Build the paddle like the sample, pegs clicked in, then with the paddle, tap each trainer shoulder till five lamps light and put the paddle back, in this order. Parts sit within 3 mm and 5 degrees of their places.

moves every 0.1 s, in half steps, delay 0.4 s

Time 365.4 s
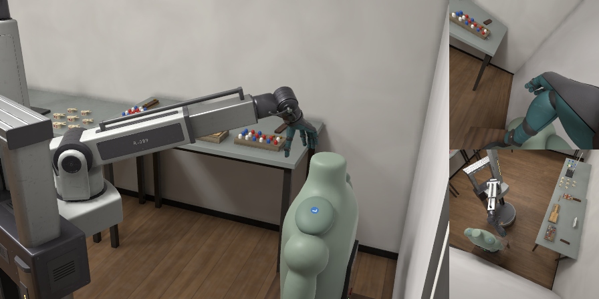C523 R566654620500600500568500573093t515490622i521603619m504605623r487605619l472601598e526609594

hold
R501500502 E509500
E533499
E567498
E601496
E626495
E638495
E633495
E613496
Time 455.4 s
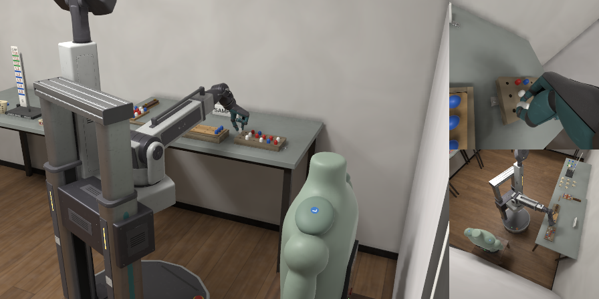C523 R521695785500600500593500537000t515537622i516562622m507532571r492528565l483531556e484649750

R419500566r500500499
R437510552t503517493
R463528530
R486536512
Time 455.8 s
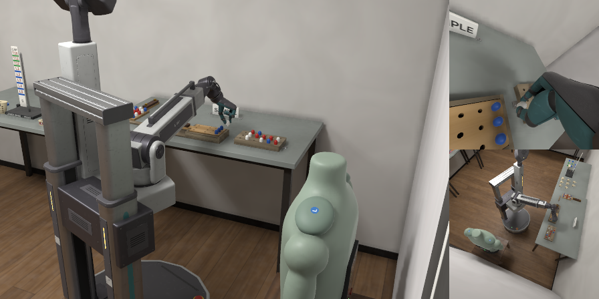C523 R506693797500600500593500537000t515537621i516562622m507532569r492529564l483531556e473648759

R499528503
R502516499
hold
R502502499
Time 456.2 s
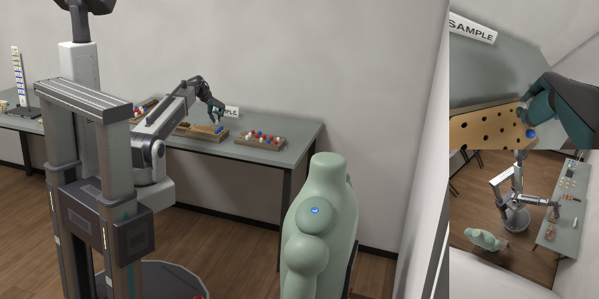C523 R494697806500600500593500537000t515536622i516561622m507532569r492529564l483531556e463650768

hold
hold
hold
hold
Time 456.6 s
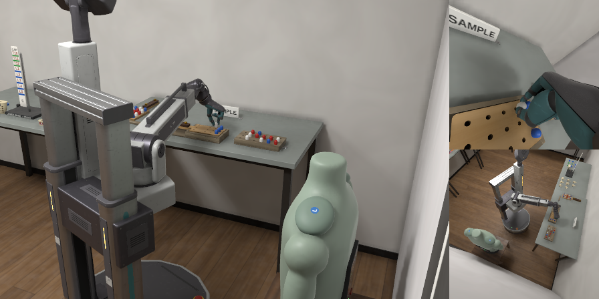C523 R494700806500600500593500537000t515536622i516561622m507532569r492529564l483531556e462653768

hold
R503502501
R501504502
hold
R500504500
R502504499
R502506499
R502506499
R502508499
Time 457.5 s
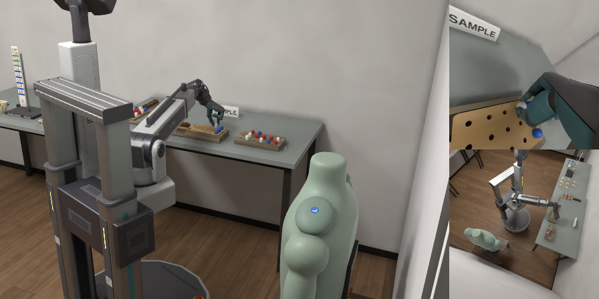C523 R494701806500600500593500538000t515536622i516561622m507532569r492529564l483531556e462654769

hold
hold
hold
R504506498t503519492i502486496
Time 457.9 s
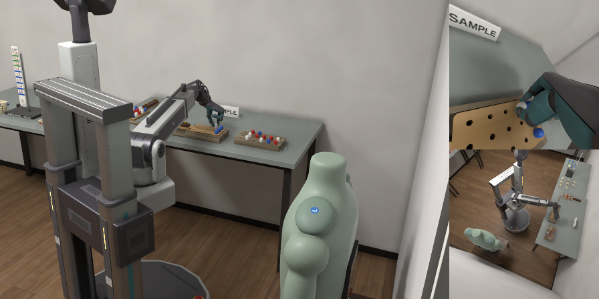C523 R494701806500600500593500538000t515536622i516561622m507532569r492529564l483531556e462655769

R502510499
R502512499i502485496
R504514500t504523489i504478493
R504514500t504525488i505475491
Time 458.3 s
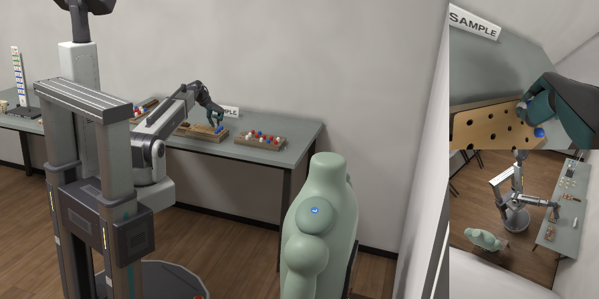C523 R493702806500600500593500538000t515536622i516561622m507532569r492529564l483531556e462655769

R504516498t504525487i504474491
R504518498
R504518498
hold
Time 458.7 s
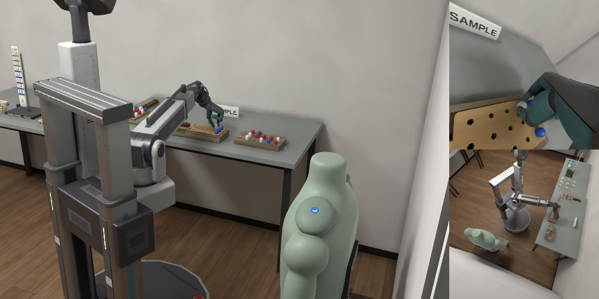C523 R493703806500600500593500538000t516538621i516562622m507532569r492529564l483531556e462656769

R502514499
hold
hold
R504510498t502519492i503481494
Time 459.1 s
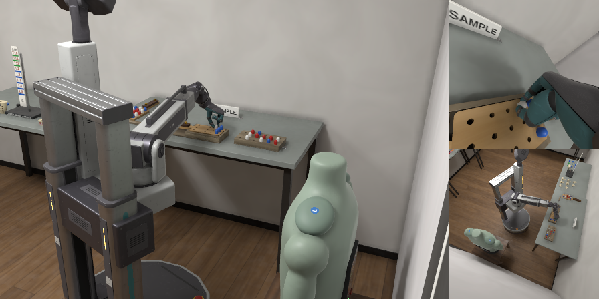C523 R493704806500600500593500538000t517538621i516562622m507532569r492529564l483531556e462657769

R504506498t501507498i501493499r500500499
R504504498t500499500i500501500r500500501l501500500
R504496498r499500500l499500500
R504478498t500500499i500501500r500500499l499500500
R512458497t500500499i500501500r500500499l500500501
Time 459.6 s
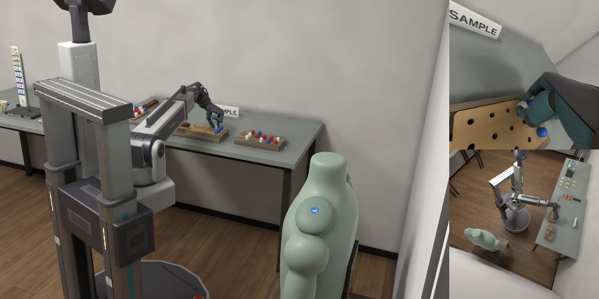C523 R493704806500600500593499538000t517538621i516562622m507532569r492529564l483531556e462657769

R544458491t500498499i500503500l501500500
R578472485t499492501i499506501m500500503r500500503l500500502
R600488480t499492501i499504500m500502511r500501507l500500506
R606496480t499494501m500501508r500501505l500500508
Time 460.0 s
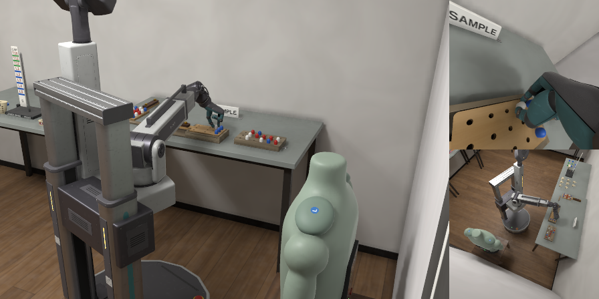C523 R494702806500600500593500538000t517535621i516564622m507532569r492529564l482531556e462655768

R608500479m500500508r499502509l500500510
R608500479m500501506r499501503l500500506
R606500478r499501503l500501503
R600502480m500501503r500501503l500501502
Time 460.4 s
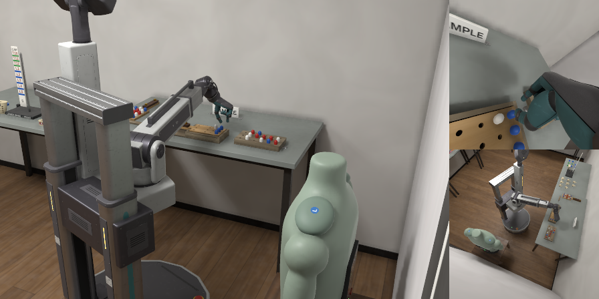C523 R507696803500600500593500538006t516530621i515568623m507533574r492529567l482531558e473650767

R577518483m499501503l500501502
R552534489m499501502l500501502
R524542495m500501502r500500501l500501503
R508538499m500502501
